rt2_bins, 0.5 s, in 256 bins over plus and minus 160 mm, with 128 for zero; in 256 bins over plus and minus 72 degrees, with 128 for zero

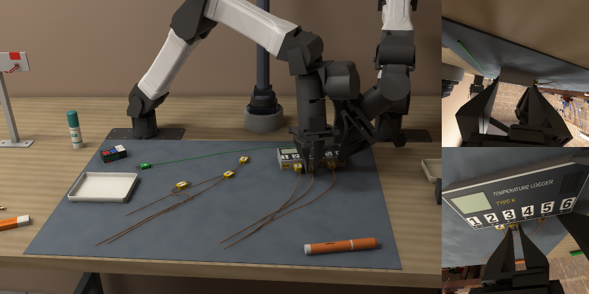R 258 115 22, 32 7 -94, -19 98 1, 15. L 187 178 25, 15 -78 -61, 98 20 -1, 60. Camera 1244 88 585, -88 -14 -46, -13 99 -6

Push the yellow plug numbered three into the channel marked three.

0 126 128 127 128 129 128 239 128 128 128 128 128 128 86
